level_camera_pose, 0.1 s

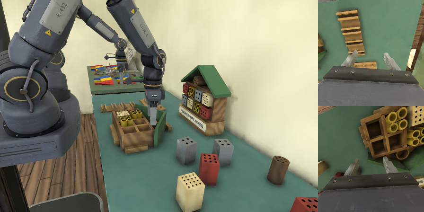R -17 287 637, 0 100 1, -17 -1 99, 72. L -232 263 1145, 0 100 -1, -19 1 98, 80. Base. Camera 1201, 2 35 94, 100 -4 0
R496572409500600501483499599072 L442566536500600499481501598080 B500500500

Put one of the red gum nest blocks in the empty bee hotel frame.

R507572399500600501491499600072
